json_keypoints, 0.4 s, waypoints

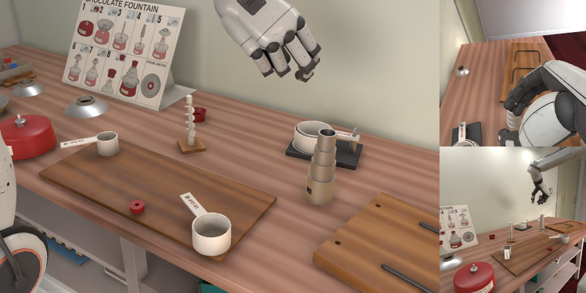R 638 -146 284, 57 -13 -81, -39 -91 -13, 35, tips 21 38 176, 34 95 177, 9 95 178, -14 57 94, -31 55 85. Base. Camera -107 -448 553, 73 46 -50, 53 -85 0
{"arm": {"points": [569.5, -129.7, 380.9, 648.7, -120.5, 287.2, 627.0, -170.6, 280.1], "thumb": [21.4, 38.3, 176.2], "index": [33.8, 94.8, 177.4], "middle": [9.1, 94.6, 177.6], "ring": [-13.9, 57.3, 93.8], "little": [-30.5, 55.0, 84.8]}, "base": [0.0, 0.0, 0.000]}

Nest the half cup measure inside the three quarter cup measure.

{"arm": {"points": [498.7, -96.7, 382.5, 583.0, -94.5, 292.9, 544.3, -127.8, 272.5], "thumb": [21.5, 38.2, 176.2], "little": [-30.3, 55.1, 85.0]}}
